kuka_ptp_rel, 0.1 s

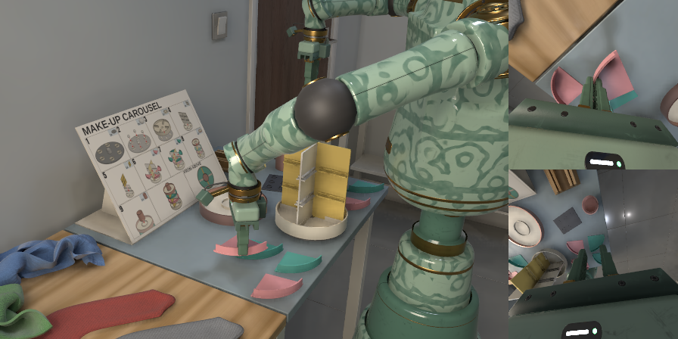R joints 48 88 -49 127 118 -106 -82, 324 -398 1077, 1 -2 -100, -42 -91 1, 24. L joints 77 28 -114 83 96 -67 -86, 453 173 848, 0 0 -100, 26 -97 0, 4. Torso joints 432. Base. Camera 353 1115 1440, 8 -91 -40, -99 -10 3

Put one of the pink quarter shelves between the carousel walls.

R: PTP_REL {A1 -0.02, A2 0.04, A3 -0.01, A4 -0.01, A5 -0.02, A6 0.06, A7 -0.06}
L: PTP_REL {A1 0.18, A2 -1.84, A3 0.51, A4 -0.08, A5 0.44, A6 -1.31, A7 -4.93}
L: GRIP(0.3)
